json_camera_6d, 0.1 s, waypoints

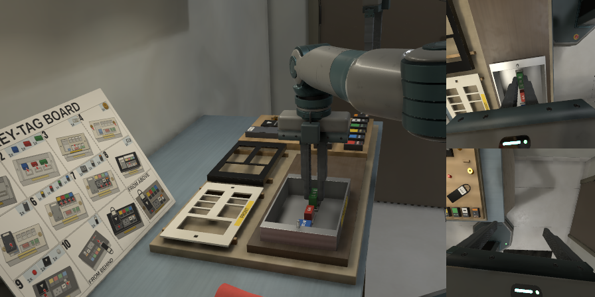R 484 -323 1438, 8 93 36, 46 -35 81, 128. L 183 89 893, 8 93 36, 93 6 -35, 15. Base. Camera 469, -7 -93 -36
{"right": {"position": [0.484, -0.323, 1.438], "rotation": [-0.882, -0.105, 0.459, 0.465, -0.353, 0.812], "gripper": 0.128}, "left": {"position": [0.183, 0.089, 0.893], "rotation": [0.350, -0.364, 0.863, 0.933, 0.056, -0.355], "gripper": 0.015}, "base": [0.000, 0.000, 0.000]}

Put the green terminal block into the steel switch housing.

{"right": {"position": [0.484, -0.323, 1.439], "rotation": [-0.882, -0.106, 0.459, 0.465, -0.352, 0.812], "gripper": 0.128}, "left": {"position": [0.184, 0.094, 0.895], "rotation": [0.350, -0.358, 0.866, 0.933, 0.055, -0.355], "gripper": 0.000}, "base": [0.000, 0.000, 0.000]}
